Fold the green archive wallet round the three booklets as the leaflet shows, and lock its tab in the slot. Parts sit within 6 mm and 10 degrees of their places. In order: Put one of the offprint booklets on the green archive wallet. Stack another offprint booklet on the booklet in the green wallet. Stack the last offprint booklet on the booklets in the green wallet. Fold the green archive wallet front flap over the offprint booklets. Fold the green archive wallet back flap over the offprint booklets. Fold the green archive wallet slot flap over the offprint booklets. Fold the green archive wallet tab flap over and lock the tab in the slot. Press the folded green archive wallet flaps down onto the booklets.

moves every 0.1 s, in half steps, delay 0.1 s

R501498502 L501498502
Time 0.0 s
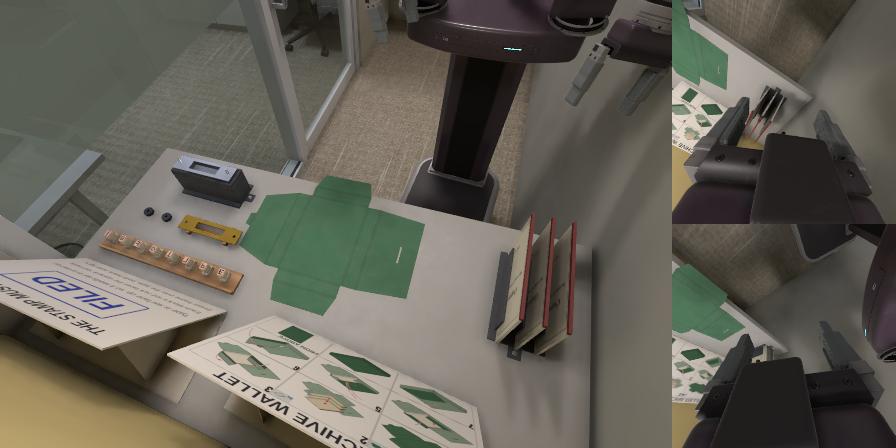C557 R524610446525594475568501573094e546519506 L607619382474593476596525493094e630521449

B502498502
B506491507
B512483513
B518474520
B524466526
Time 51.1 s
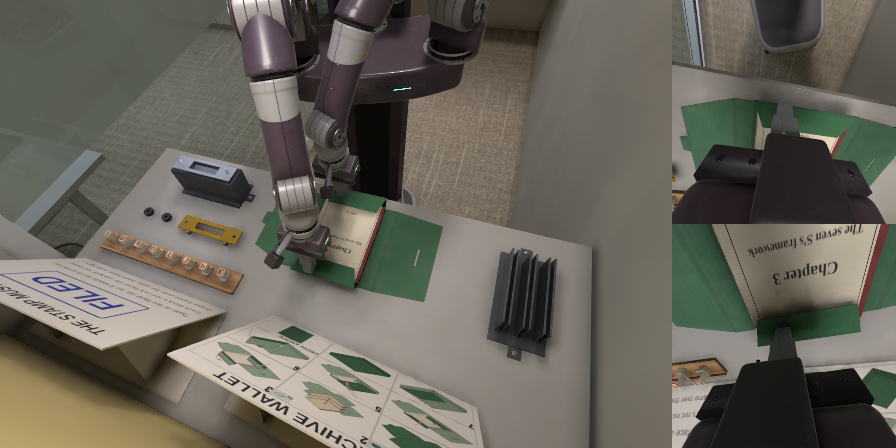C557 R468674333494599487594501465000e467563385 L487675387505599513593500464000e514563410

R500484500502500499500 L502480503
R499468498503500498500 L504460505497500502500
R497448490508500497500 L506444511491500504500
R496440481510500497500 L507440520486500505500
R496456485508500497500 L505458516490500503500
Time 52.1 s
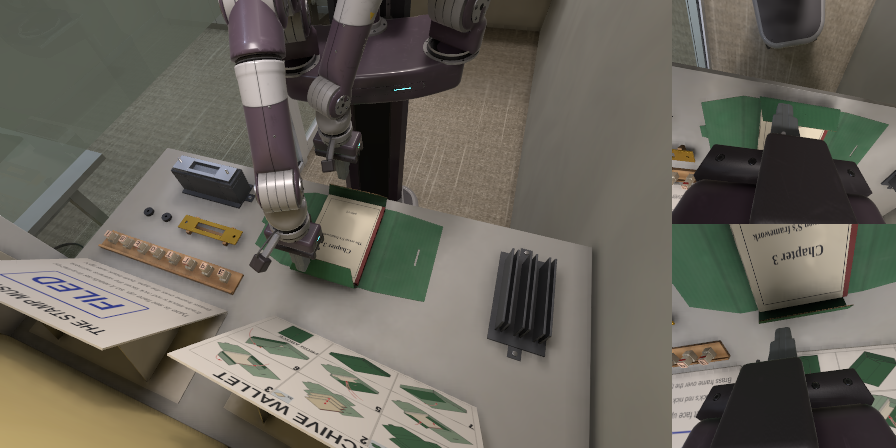C557 R466662330497600493594500465000e465559386 L488663391503600506593500464000e519552417

R473488518500524500500 L534490489497478500500
R442482533502546499500 L570480473496454498500
R430478543502556499500 L586476465495444496500
R433480548502556499500 L585478463496444495500
R437484553502558499500 L584484459494442495500
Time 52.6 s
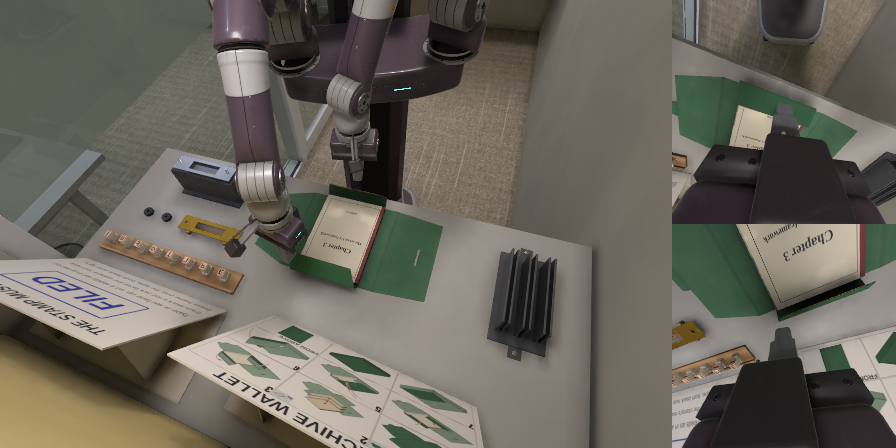C557 R457660335497600494582499443000e460555389 L499660386502600505599498489000e526548416

R443490561502558499500 L582488453494442495500
R453496570503558500500 L579496448495442496500
R463502578503556500500 L575502443495444496500
R475508579501556502500 L570510437495444496500
R481512582501558502500 L568514434494442495500
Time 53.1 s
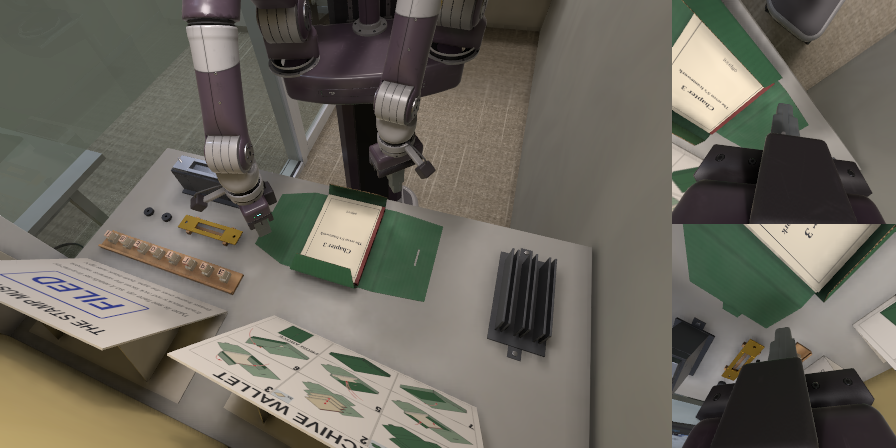C557 R444658351496600497543499410000e452547397 L519658373503600503592496539000e537547411

R487514585503558500500 L564518432492442496500
R488516584503556500500 L564518432493444498500
R490518583501556502500 L561518431493444498500
R491516582502554503500 L561518434493444498500
R494514575501548502500 L554514442492450499500
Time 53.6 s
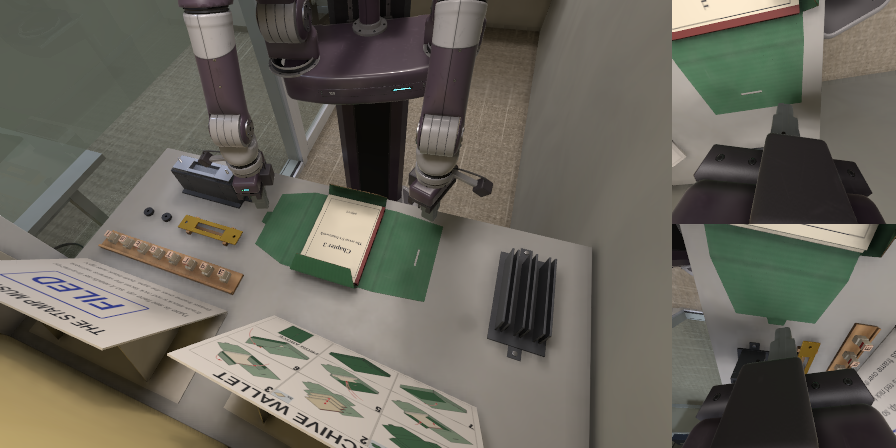C557 R440663372495600499493499400000e450543403 L535663355504600500561497579000e544553400

R494512562501540502500 L544512452494460499500
R496506538501524502500 L526506471494478499500
R499502516 L512502489497492500500
hold
hold
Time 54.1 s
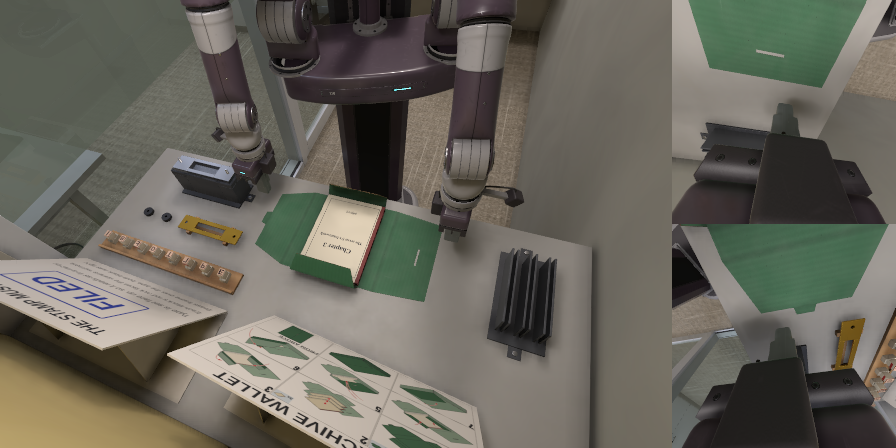C557 R439665384494600501465499406000e448542407 L544666345505600498536500593000e548558394

hold
hold
hold
L498498501
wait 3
R496522498 L500524503
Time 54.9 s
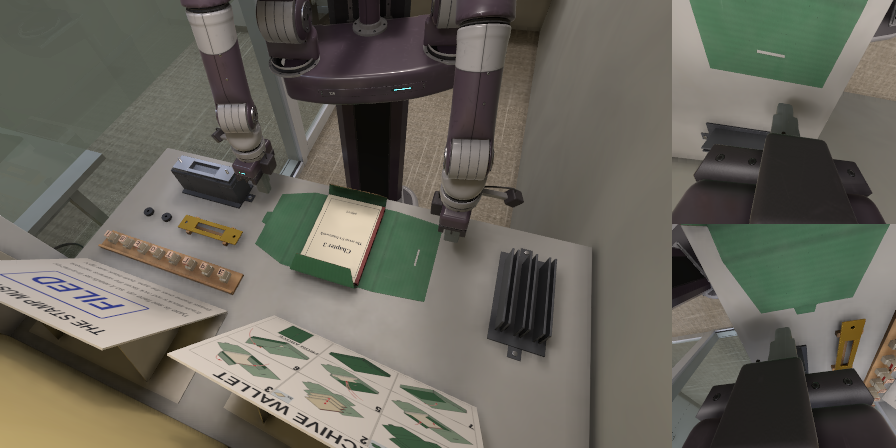C557 R439665384494600501465499406000e448543407 L544666345505600498536500593000e548558394

R492548496 L499550506
R491560494 L499564506
R491558494 L498560504
R494546499 L498548504
R498534501 L501536504
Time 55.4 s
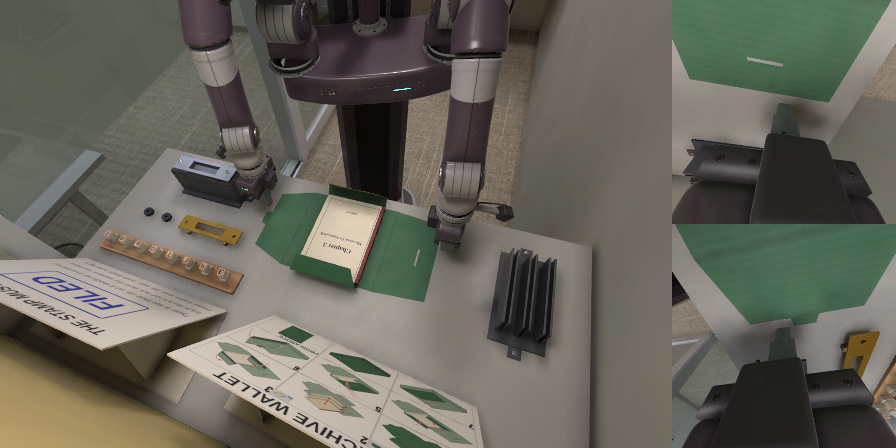C557 R436678383495600502465500406000e445552400 L543679345505600499536499593000e547566390

R501518502 L501518502
hold
hold
R507506500 L496504505
R510504497 L492504506
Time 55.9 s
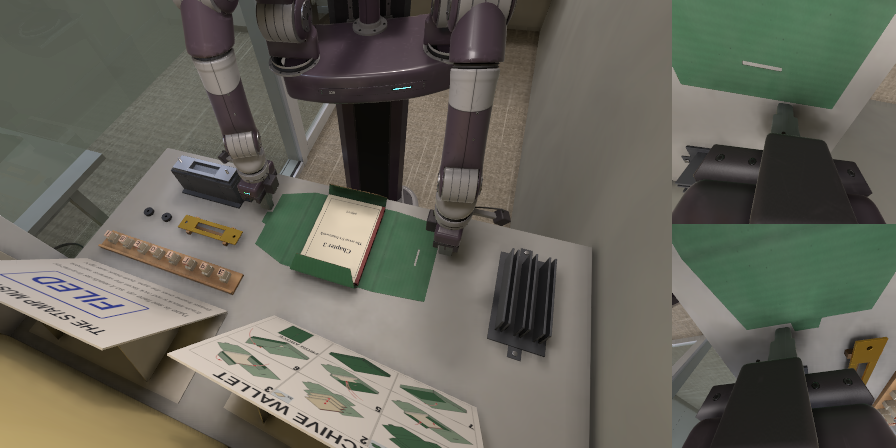C557 R436681383494600501465499406000e445556399 L543682345505600498536500593000e547569389

R516504495 L486504508
R519504496 L484504509
L487504510
R513506498
hold
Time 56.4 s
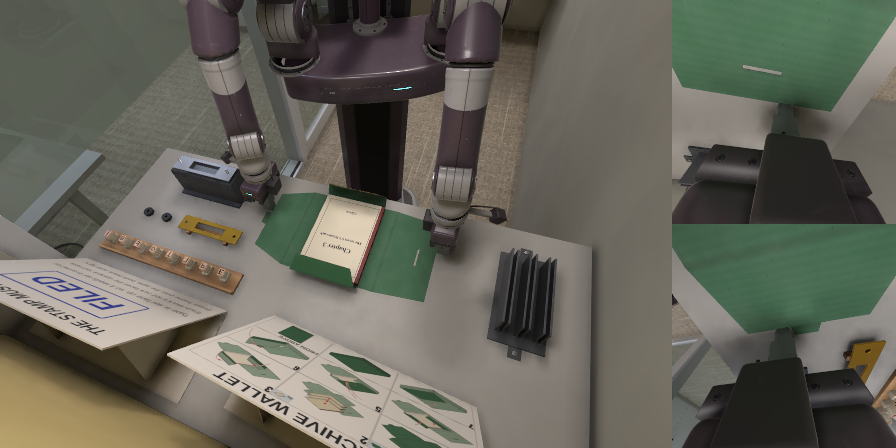C557 R438681382493600502465499406000e447556399 L542682346507600497536500593000e545569389

L487504510502502503500
hold
hold
R512506499 L489504508
R512504499 L492502509
R512494499500498500500 L492492509501500502500
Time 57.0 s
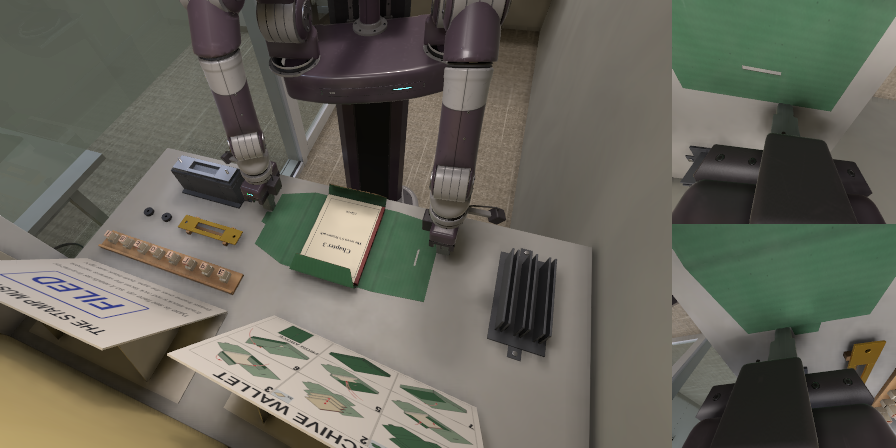C557 R438681382492600502465500406000e447556399 L542681346508600497537500593000e545569389

R512484499503498508500 L492480509499500496500
R514474499505500516500 L489470508497500490500
R514470499507500522500 L487468510494500485500
R516472498508500524500 L486468511493500480500
R515476496506500521500 L484470512492500479500
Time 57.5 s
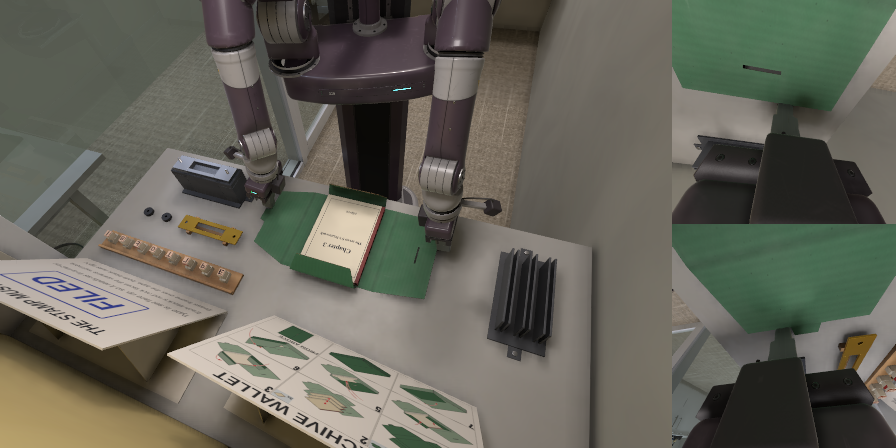C557 R438676382479597508465500406000e454555402 L542677346517598493537500593000e542566393

R515482496504500515500 L483476510494500482500
R510488497502498509500 L486484508497500490500
R497500502 L500502503504500509500
R483510508499500496500 L516522498512500529500
R470518513 L521538494514500539500
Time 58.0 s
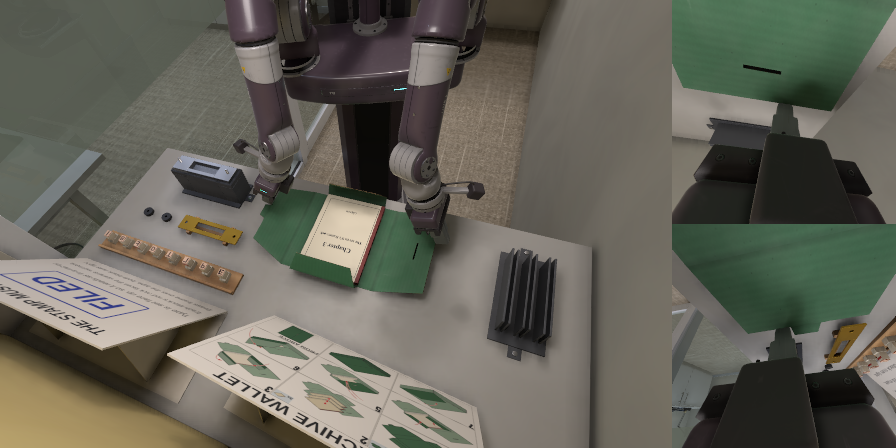C557 R439672382464593512466499406000e460555402 L541671346532594487537500593000e537564396

R462522513499500496500 L518544494513500538500
R465520494499500498500 L509536498509500526500
R471516472500500503500 L500524503505500514500
R480512463501500504500 L492512506
R490508467501500504500 L488504507
